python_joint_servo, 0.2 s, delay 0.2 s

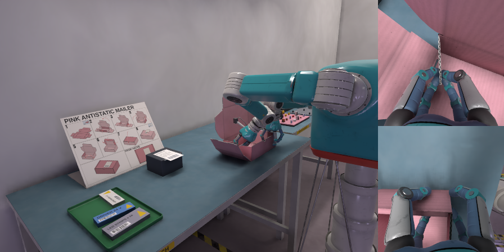R joints 57 33 -61 104 58 -103 -61, 422 -143 832, 8 -14 -99, -70 69 -16, 51, tips 0 -33 122, 29 0 121, 0 32 122, -32 0 122. L joints 92 18 -105 92 -126 78 83, 503 60 839, 57 23 -79, 79 -44 44, 1, tips 0 6 122, 10 0 124, 0 -9 122, -7 0 122. Torso joints 436. Base. Camera -168 1027 1282, 69 -67 -27, -71 -71 -5
right.servo_j([0.995, 0.575, -1.070, 1.812, 1.005, -1.792, -1.071])
right.gripper.move(0.051)
right.move_thumb(0.000, -0.033, 0.122)
right.move_index(0.029, 0.000, 0.121)
right.move_middle(0.000, 0.032, 0.122)
right.move_ring(-0.032, 0.000, 0.122)
left.servo_j([1.598, 0.321, -1.826, 1.606, -2.198, 1.365, 1.445])
left.gripper.move(0.001)
left.move_thumb(0.000, 0.006, 0.122)
left.move_index(0.010, 0.000, 0.124)
left.move_middle(0.000, -0.009, 0.122)
left.move_ring(-0.007, 0.000, 0.122)
torso.move(0.436)
base.move(0.000, 0.000, 0.000)

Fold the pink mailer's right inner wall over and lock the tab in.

right.servo_j([0.983, 0.627, -1.065, 1.853, 1.042, -1.722, -1.068])
right.gripper.move(0.022)
right.move_thumb(0.000, -0.019, 0.119)
right.move_index(0.012, 0.000, 0.117)
right.move_middle(0.000, 0.014, 0.118)
right.move_ring(-0.016, 0.000, 0.118)
left.servo_j([1.585, 0.319, -1.833, 1.594, -2.204, 1.351, 1.443])
left.gripper.move(0.000)
left.move_thumb(-0.002, -0.018, 0.102)
left.move_index(-0.022, -0.001, 0.099)
left.move_middle(-0.004, 0.026, 0.087)
left.move_ring(0.028, -0.001, 0.090)
